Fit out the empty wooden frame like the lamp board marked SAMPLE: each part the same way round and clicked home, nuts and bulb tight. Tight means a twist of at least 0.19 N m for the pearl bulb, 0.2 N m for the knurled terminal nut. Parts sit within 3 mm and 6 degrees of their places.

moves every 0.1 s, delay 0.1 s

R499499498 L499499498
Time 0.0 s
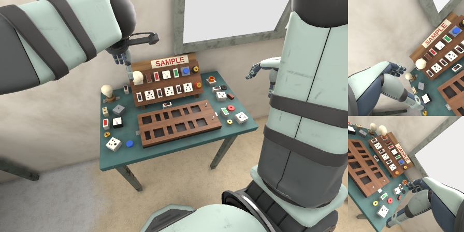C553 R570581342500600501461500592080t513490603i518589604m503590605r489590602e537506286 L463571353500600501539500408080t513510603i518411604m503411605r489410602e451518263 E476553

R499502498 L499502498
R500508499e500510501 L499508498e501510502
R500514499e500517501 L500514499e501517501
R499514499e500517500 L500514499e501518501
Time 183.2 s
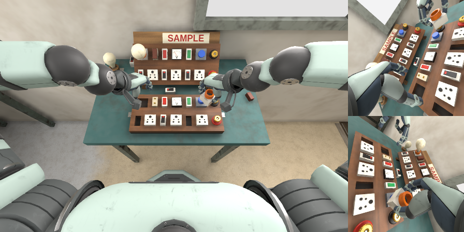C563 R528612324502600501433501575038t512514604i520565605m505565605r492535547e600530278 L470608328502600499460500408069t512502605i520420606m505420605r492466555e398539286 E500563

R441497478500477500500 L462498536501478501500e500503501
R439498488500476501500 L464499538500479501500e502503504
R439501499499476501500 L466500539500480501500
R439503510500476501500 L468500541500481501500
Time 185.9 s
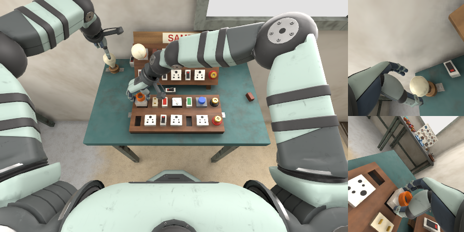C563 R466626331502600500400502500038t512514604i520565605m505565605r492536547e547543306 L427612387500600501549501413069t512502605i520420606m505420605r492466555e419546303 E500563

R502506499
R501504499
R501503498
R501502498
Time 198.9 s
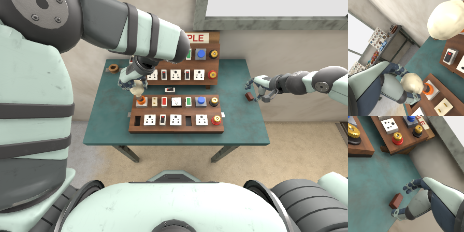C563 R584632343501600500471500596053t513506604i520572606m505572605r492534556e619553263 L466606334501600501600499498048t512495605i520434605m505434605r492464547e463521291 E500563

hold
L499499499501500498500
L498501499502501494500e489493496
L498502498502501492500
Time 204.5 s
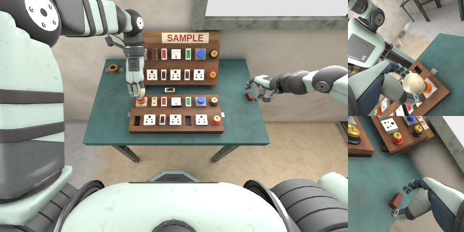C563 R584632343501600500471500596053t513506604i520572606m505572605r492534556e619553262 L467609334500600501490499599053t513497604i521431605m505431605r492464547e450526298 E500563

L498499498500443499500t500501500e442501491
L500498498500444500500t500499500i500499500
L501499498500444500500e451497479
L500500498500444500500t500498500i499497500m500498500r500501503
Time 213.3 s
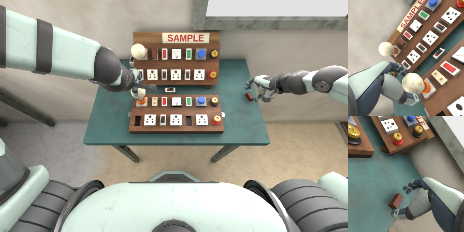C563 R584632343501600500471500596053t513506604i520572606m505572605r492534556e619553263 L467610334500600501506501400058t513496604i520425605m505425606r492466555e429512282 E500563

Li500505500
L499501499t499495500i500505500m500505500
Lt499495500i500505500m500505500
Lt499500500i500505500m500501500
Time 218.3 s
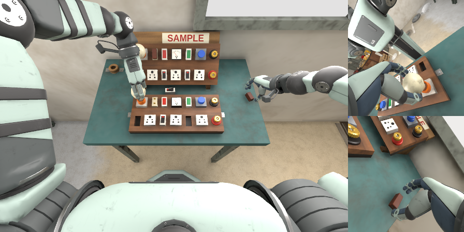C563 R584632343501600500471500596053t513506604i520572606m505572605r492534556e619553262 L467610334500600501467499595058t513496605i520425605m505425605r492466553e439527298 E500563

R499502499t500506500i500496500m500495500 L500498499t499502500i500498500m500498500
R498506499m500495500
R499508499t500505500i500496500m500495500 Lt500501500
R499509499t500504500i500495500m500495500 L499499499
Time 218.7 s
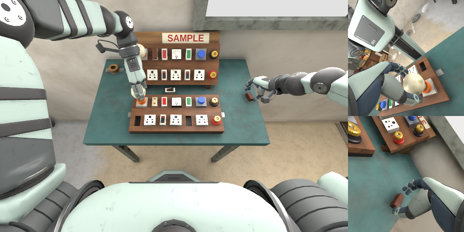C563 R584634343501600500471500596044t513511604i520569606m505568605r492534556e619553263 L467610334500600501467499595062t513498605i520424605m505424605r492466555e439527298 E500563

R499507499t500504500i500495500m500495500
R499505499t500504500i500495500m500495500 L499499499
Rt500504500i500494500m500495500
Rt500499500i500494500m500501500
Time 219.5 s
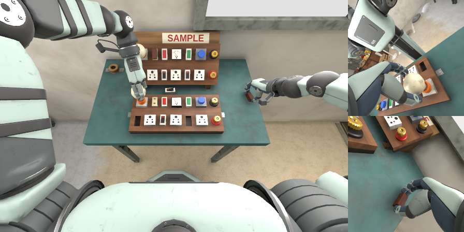C563 R584637343501600500471500596033t513516604i520561605m505561605r492534555e619554264 L467610334500600501467499595062t513498605i520423605m505424605r492466555e439527298 E500563

R499498499i499488497m500488496 L499497499t500499500i500501500m500501500
R498492499r500500498 L499484499
R494485499r500500498 L500467499
R486480498500501500500 L500452498
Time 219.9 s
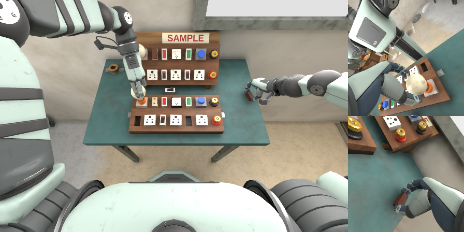C563 R583635343501600500471500596032t513517604i521561605m506561605r492534552e619554264 L467605334500600501467499595061t513498605i520424605m505424605r492466555e439526297 E500563

R478478496500502500500r500500498 L499443498
R471480496500502500500 L498442499
R465482496500503500500r500500498 L498448500500499500500
R462486495500503500500 L497460505499493501500
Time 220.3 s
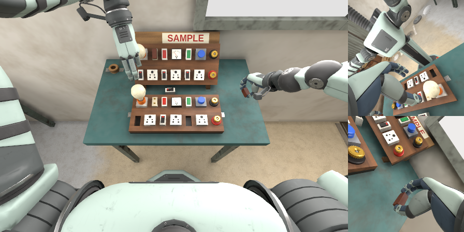C563 R574627342500600500474500596032t513517604i521561605m506561605r492534550e617549266 L467582334501600501467499594060t513497605i520424605m505424605r492466555e435519292 E500563

R461487495500503500500 L496472511498485502500
R461490495500503500500t503526492i497488497m499486496r500501499 L493484519498475504500e497510508
R460491495500503500500t502524493i498492498r500501499 L491493526497466505500e498514512
R460492495500503500500t502522494i498494499r500501499 L490499529496462504500e497518515
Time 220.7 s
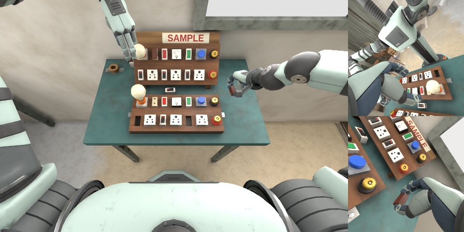C563 R555622340501600500479500598028t514519604i520557604m504562605r492535548e606538276 L465571342496600497436499577060t513497605i520424605m505424605r492466555e432521293 E500563

R460492495500503500500t500521494r500501499 L489503530495462504500e496520515
R460494494500503500500m501485495e466486524 L489505530495461504500e497520515
R460494494500503500500e463488523 L489506530495461503500
R460495494500503500500e460488522 L489507529494461501500
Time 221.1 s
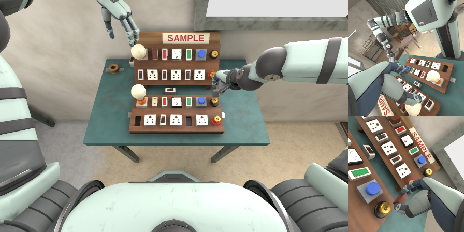C563 R541620338501600500483501598028t514519604i520557605m504563605r492536547e596533283 L461572354495599487407500536060t513497605i520424605m505424605r492466555e431527297 E500563

R460495495500503500500e458489519 L490509529494462500500
R460497495500503500500 L489510529494462500500
R460497494500504500500 L489511529494462499500
R460497495500504501500 L489512528495461498500
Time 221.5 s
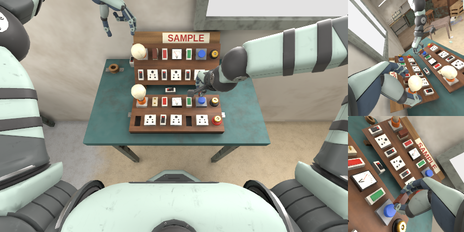C563 R524619337501600500487501599028t514519604i520557605m504563605r492536547e578528292 L457576367506597477402501479060t513497605i520424605m505424605r492466555e430535301 E500563

R460497494500503501500t498521494r500501499 L489514528495461497500
R461498494500503500500 L489515528495461497500e496517507
R461499495500503500500 L490516528496462496500e496517506
R461500495500503500500 L490519527497462495500
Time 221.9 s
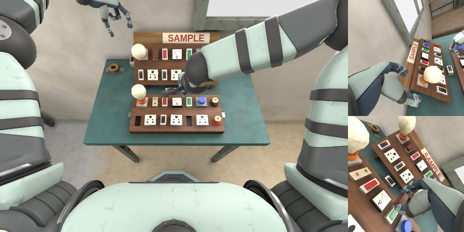C563 R505618335501600500493500600028t513519604i520557605m504563606r492536546e555525296 L453583381527594478435501424060t513497605i520424605m505424605r492466555e426543304 E500563

R461501495500503500500 L490522527497462495500
R462502495501503500500 L490527526498462495500
R465503495501503500500e465511500 L491533525499463495500
R470504495500502500500 L493540518500472496500
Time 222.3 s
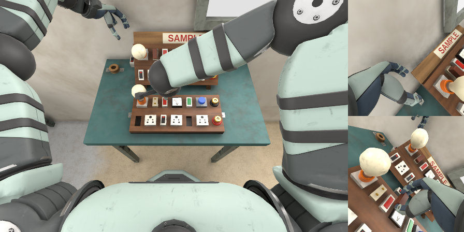C563 R488619333501600500498500600028t512519604i520557605m504563606r492537546e538528296 L449595394543590494486500401060t513497605i520424605m505425606r492466555e417553304 E500563

R476505496500502501500 L497546511501484498500
R484506499 L498554508500493499500m499494499
R490508502500501500500 L500559506m498491499
R496508503 L501550505m498488499
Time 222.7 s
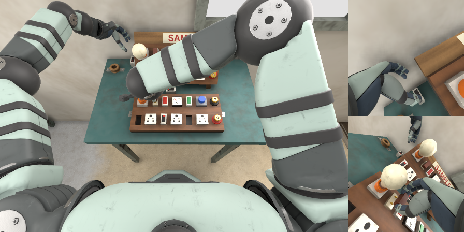C563 R480621334501600501500499600028t512519604i520557605m504563606r492537546e531531298 L447613398546589502501502400056t513497605i520424605m506433606r492466555e413562306 E500563

R500507502 L501537505m498486499
L500525505m498484498
L500519505m498483497
L501512505m498481497
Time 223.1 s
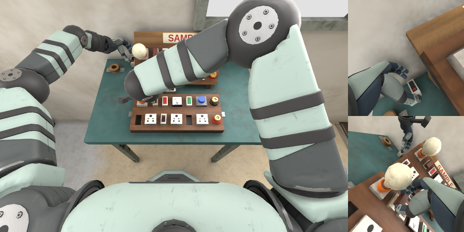C563 R480623334501600501500499600028t512519604i520557605m504563606r492537546e528533298 L447627398546589503502503400056t513497605i520424605m506432606r492466555e412571306 E500563

Rm501484494 Lm498480497
Lm497480497
Lm497480496
hold
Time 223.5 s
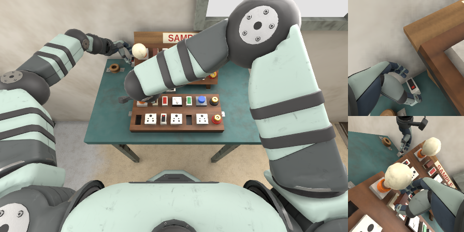C563 R480623334501600501500499600029t512518604i520557605m505563605r492537546e528532298 L448627398546589504502503400058t513497605i520424605m506428606r492466555e411572306 E500563

Lm497480496
R501502504 Lm497480495
R501503506
R502504507
R502504506 Lm497481495
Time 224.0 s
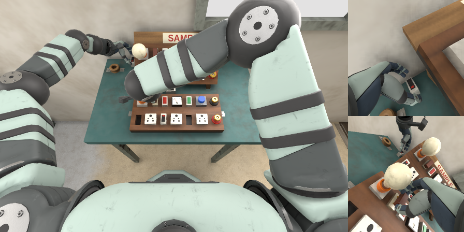C563 R480623334501600501500499600029t512518604i520557605m505563605r492537546e529533299 L448628398546589504502503400059t513497605i520424605m505426605r492466555e411572306 E500563

Lm497480495
Rt502521494
L499502509497502500500
Lt500501500i500499500m497479495
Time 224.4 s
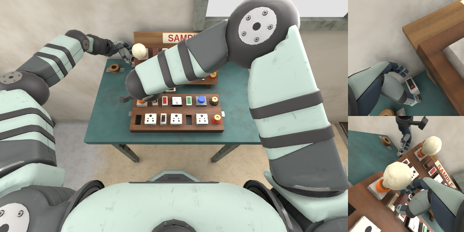C563 R480624335501600501500499600029t512518604i520557605m505563605r492537546e529533299 L448628398546589504502504400060t513497605i520424605m505425605r492466555e410572306 E500563

L499503504499502502500t500504500i500496500m497475493
L500503498501502505500t500508500i500492500m496471492e494501498
L500501495501502505500t500510499i500490500m496470490
L500498494502501504500t500509499m496473490
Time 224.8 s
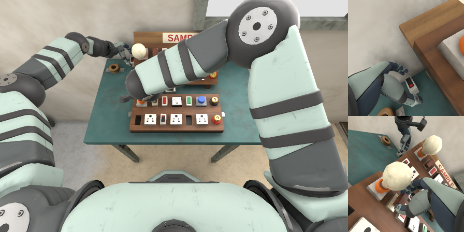C563 R480624334501600500500500600029t513518604i520557605m505562605r492537546e529533297 L448629395542590506502506400075t513503605i520418605m505413604r492466555e406573301 E500563

L499496495502501503500t500506499i500495499m497475491
Lm498480492
Lm499486494
Lm500490496
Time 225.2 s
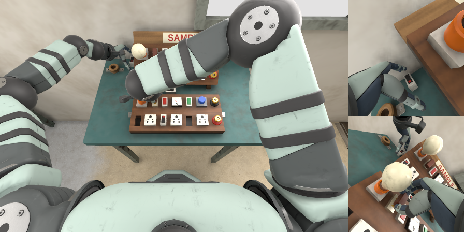C563 R480624334501600500500500600029t513518604i520557605m505562605r492537546e529532297 L448629392540591507501508400080t513510603i520411604m503399601r492466555e405572300 E500563

Lm500493497
Lm501495498
L501497502m501497499
Lm501498500
Li498495498m500504502
Li498493497m499510504
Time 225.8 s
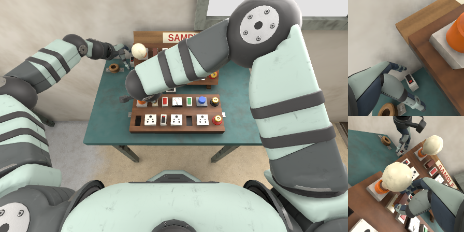C563 R480624334501600500500500600029t513518604i520557605m505562605r492537546e529532296 L448629392540591508501508400080t513511603i520411604m504401603r492466555e405572299 E500563

L502498500500501501500m499511504
Lm499507502
Lm500499499
Lm500495498
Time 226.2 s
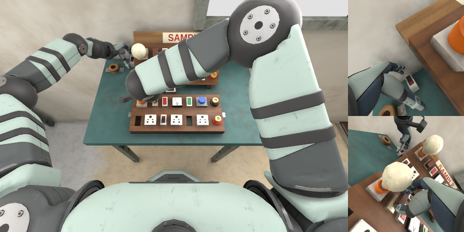C563 R480624333501600500500500600029t513518604i520557605m505562605r492537546e529532296 L448628392539592508501508400080t513511603i518404601m503412607r492466555e405572299 E500563

hold
hold
hold
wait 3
L502498498
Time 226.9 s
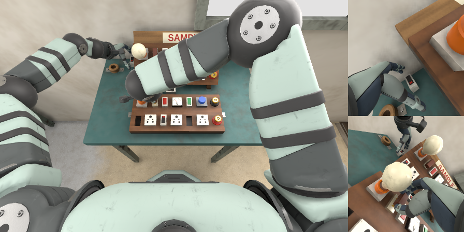C563 R480624333501600500500500600029t513518604i520557605m505562605r492537546e529532296 L448628392539592507501508400080t513511603i518404601m503407605r492466555e405572299 E500563

L503498498
hold
hold
hold
R499500498498496495500
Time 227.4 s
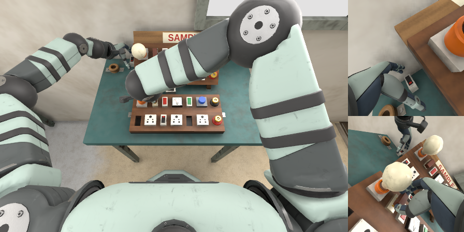C563 R480624333501600500500500600029t513518604i520557605m505562605r492537546e529532296 L448628392539592507501508400080t513511603i518404601m503407605r492466555e405572299 E500563

R498500496497493490500
R498501497498495493500
R500502498
R501504499500500500500e500507505
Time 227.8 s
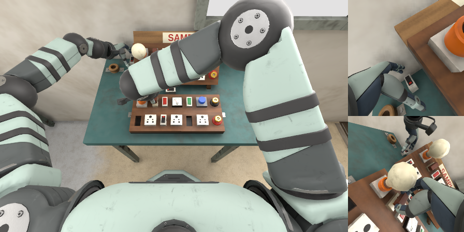C563 R480624333510599498493503600029t513518604i520557605m505562605r492537546e526532295 L448628392539592507501508400080t513511603i518404601m503407605r492466555e405572299 E500563

R502505499e500509507
R501504499t501523493m500483493e500507505
Rt501526491i498493498m499482492
Rt501530490i498492498m499481492
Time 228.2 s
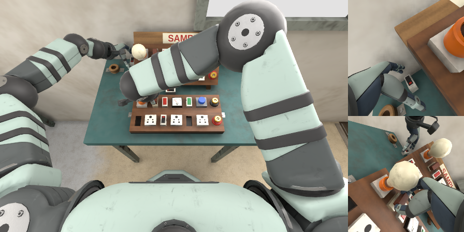C563 R479626333510599498493503600028t513518604i520556605m505562605r492537546e526535297 L448629392539592508501508400080t513511603i518404601m503407605r492466555e405572300 E500563

Rt502531489i498492498m500480492
hold
Rt502532488
hold
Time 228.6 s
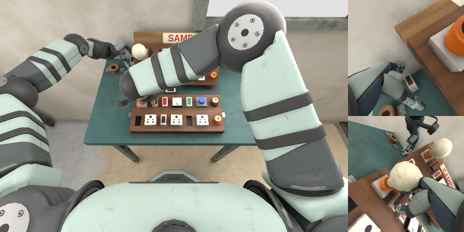C563 R479626333510599498493503600028t513518604i520555604m505561604r492537546e526535297 L448629392539592507501508400080t513511603i518404601m503407605r492466555e405572300 E500563

hold
hold
R501506498499498499500
R500509498499496498500
R500511497498497498500
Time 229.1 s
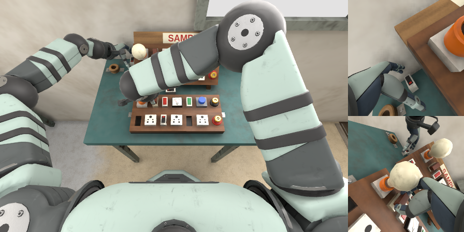C563 R479626333511599498492503600027t513518604i520555604m505561604r492537546e526535297 L448628392539592507501508400080t513511603i518404601m503407605r492466555e405572300 E500563

R501514497t503531488i498490496m499483495e499514507
R501517497e501517509
R501517498e500516508
Rt501528489i500499500m500479492e500509505
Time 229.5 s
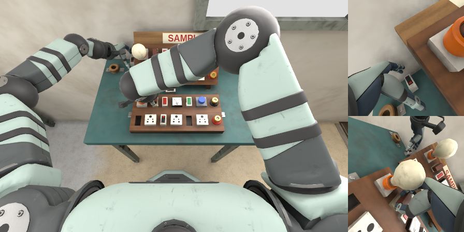C563 R479629333513599497490504599022t514521603i518548602m504564605r492537546e526538299 L448629393539592507501508400080t513511603i518404601m503407605r492466555e405572300 E500563

Rt500524490i500496500m501479493
R502506497
hold
R502505498
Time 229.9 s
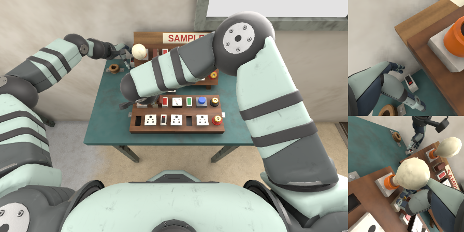C563 R479630333513599498490504599012t517529602i518543601m504563605r492537546e526539299 L448629392539592508501508400080t513511603i518404601m503407605r492466555e405572300 E500563

R501501498
R501496499 L501500500
R500491499
R500487499
